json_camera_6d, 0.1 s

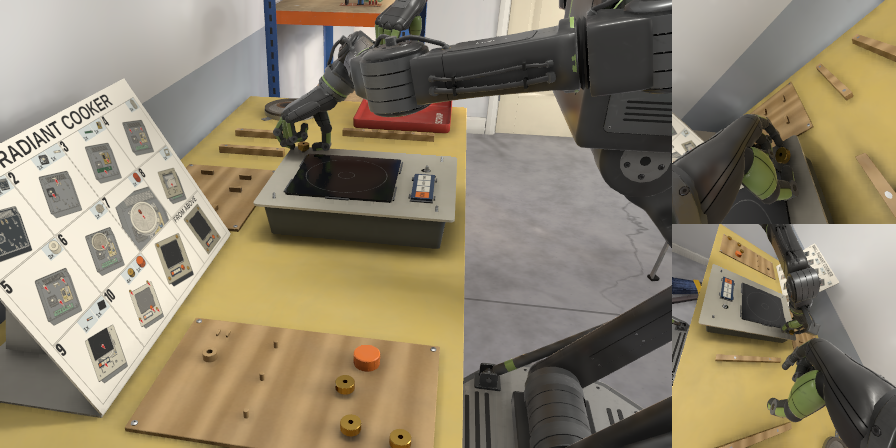R 136 -338 1278, 0 88 48, -68 35 -64, 32, tips 15 14 125, 15 79 126, 6 44 75, -10 40 67, -22 39 60. L -64 -141 1195, -3 90 44, 100 6 -7, 19, tips 17 -23 106, 18 -70 108, 6 -44 68, -10 -42 59, -22 -40 54. Base. Camera 506, 0 -88 -47
{"right": {"position": [0.136, -0.338, 1.278], "rotation": [0.730, 0.325, -0.602, -0.684, 0.347, -0.642], "gripper": 0.032, "thumb": [0.015, 0.014, 0.125], "index": [0.015, 0.079, 0.126], "middle": [0.006, 0.044, 0.075], "ring": [-0.010, 0.040, 0.067], "little": [-0.022, 0.039, 0.060]}, "left": {"position": [-0.064, -0.141, 1.195], "rotation": [0.090, -0.436, 0.895, 0.996, 0.063, -0.070], "gripper": 0.019, "thumb": [0.017, -0.023, 0.106], "index": [0.018, -0.070, 0.108], "middle": [0.006, -0.044, 0.068], "ring": [-0.010, -0.042, 0.059], "little": [-0.022, -0.040, 0.054]}, "base": [0.000, 0.000, 0.000]}

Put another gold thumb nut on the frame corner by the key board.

{"right": {"position": [0.136, -0.338, 1.278], "rotation": [0.730, 0.326, -0.601, -0.684, 0.348, -0.641], "gripper": 0.031, "thumb": [0.016, 0.015, 0.125], "index": [0.015, 0.079, 0.126], "middle": [0.006, 0.044, 0.075], "ring": [-0.010, 0.040, 0.067], "little": [-0.021, 0.039, 0.060]}, "left": {"position": [-0.064, -0.141, 1.194], "rotation": [0.090, -0.436, 0.896, 0.996, 0.063, -0.069], "gripper": 0.018, "thumb": [0.017, -0.024, 0.106], "index": [0.017, -0.070, 0.108], "middle": [0.006, -0.044, 0.074], "ring": [-0.010, -0.040, 0.064], "little": [-0.021, -0.039, 0.058]}, "base": [0.000, 0.000, 0.000]}
